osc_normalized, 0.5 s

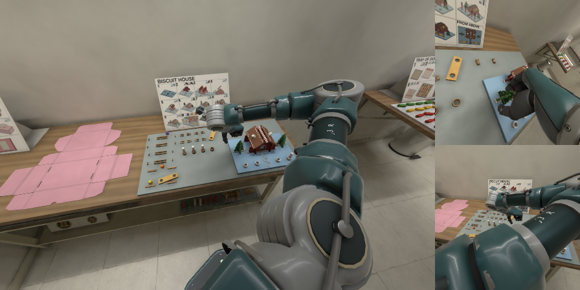R 420 -425 136, 0 -3 -100, 13 -99 3, 21, tips 15 22 125, 15 72 126, 7 44 74, -10 40 66, -21 39 59. Base. Head -43 49. Camera 109 -59 630, 48 -45 -75, -68 -73 0

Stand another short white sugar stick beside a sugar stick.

[0.502, 0.411, -0.148, 0.005, 0.002, 0.095, 0.55, 0.000, 0.000, 0.000, 0.000, 0.000, 0.000, 0.000, 0.000, 0.000, 0.000, 0.000, 0.000, 0.000, 0.000, 0.000, 0.000, 0.000, 0.000, 0.000, 0.000]
